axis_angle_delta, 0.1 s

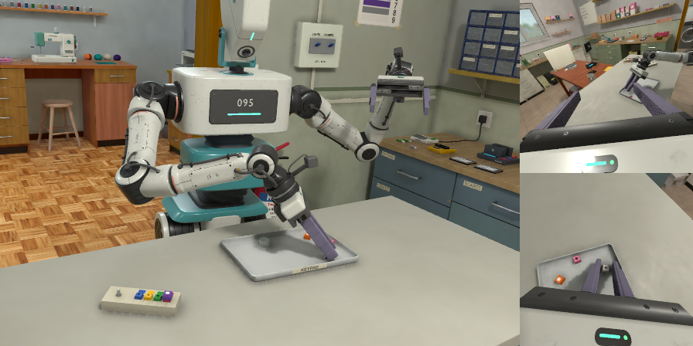R 558 56 24, 27 59 -76, 91 -41 0, 26. L 358 361 308, 76 -58 -30, -62 -78 -6, 128. Base. Camera 1401 -536 518, -86 41 -30, 41 91 7

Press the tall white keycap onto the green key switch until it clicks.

right position: 0.0 0.0 0.0; gripper: 0.0
